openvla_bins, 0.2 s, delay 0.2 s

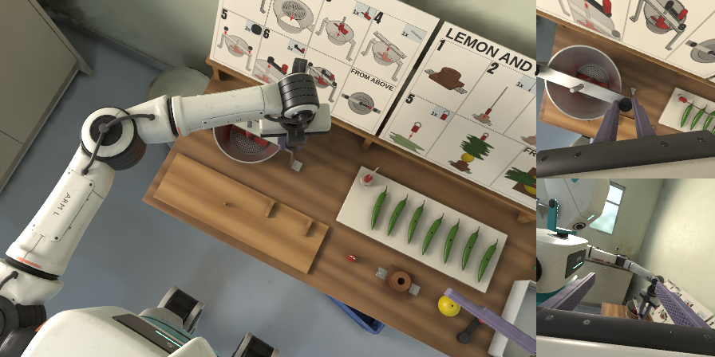R 201 210 620, -81 -56 20, 57 -82 3, 128. L 49 -76 1037, 0 22 97, 100 -5 1, 26. Base. Camera 1915, 0 -22 -97

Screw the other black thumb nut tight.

128 128 128 128 128 128 255 128 128 128 129 147 211 0 128 128 128
